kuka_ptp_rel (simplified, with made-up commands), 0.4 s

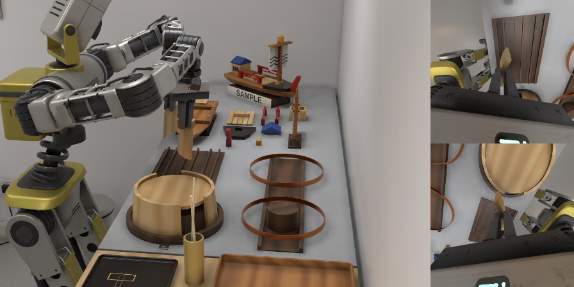R joints 106 17 -85 97 -70 101 -46, 374 -22 222, -7 -5 -100, -78 -61 9, 9. L joints 110 54 -88 131 116 -98 153, 286 183 200, -9 3 -100, 96 -28 -9, 9. Torso joints 432. Base. Camera 705 -1605 811, -14 92 -37, 99 15 -1

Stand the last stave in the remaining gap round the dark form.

R: PTP_REL {A1 3.00, A2 11.90, A3 -3.80, A4 3.69, A5 -1.49, A6 0.87, A7 -41.10}
R: GRIP(0.0)
L: PTP_REL {A1 -0.30, A2 -17.59, A3 1.47, A4 -8.20, A5 0.10, A6 1.26, A7 -7.85}
L: GRIP(0.0)
